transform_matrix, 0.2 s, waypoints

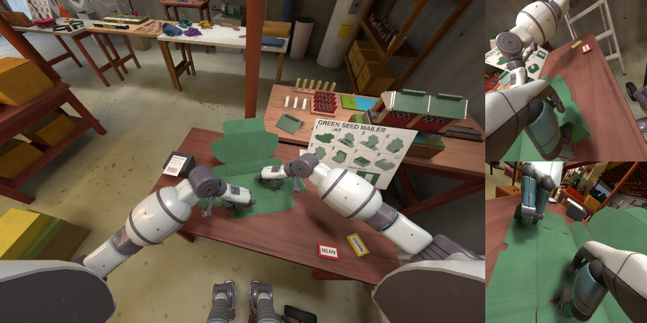R 511 -127 2, 1 2 -100, 39 92 3, 17, tips 23 32 133, 26 84 135, 9 55 93. L 378 18 50, 0 4 -100, -16 99 3, 23, tips 24 -28 133, 25 -88 135, 9 -54 93. Base. Head 0 54. Camera 119 0 744, 59 0 -81, 0 -100 0
right matrix: -0.922 0.388 0.011 0.511 0.388 0.921 0.024 -0.127 -0.001 0.026 -1.000 0.002; gripper: 0.017; thumb: 0.023 0.032 0.133; index: 0.026 0.084 0.135; middle: 0.009 0.055 0.093
left matrix: -0.986 -0.164 0.000 0.378 -0.164 0.986 0.035 0.018 -0.005 0.035 -0.999 0.050; gripper: 0.023; thumb: 0.024 -0.028 0.133; index: 0.025 -0.088 0.135; middle: 0.009 -0.054 0.093
base: 0.000 0.000 0.000
head: 0.000 0.942

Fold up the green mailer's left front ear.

right matrix: -0.922 0.388 0.003 0.509 0.388 0.922 0.003 -0.127 -0.002 0.004 -1.000 -0.014; gripper: 0.027; thumb: 0.022 0.030 0.134; index: 0.023 0.101 0.142; middle: 0.009 0.054 0.093
left matrix: -0.986 -0.164 -0.003 0.379 -0.164 0.986 0.034 0.021 -0.003 0.034 -0.999 0.049; gripper: 0.021; index: 0.026 -0.083 0.135
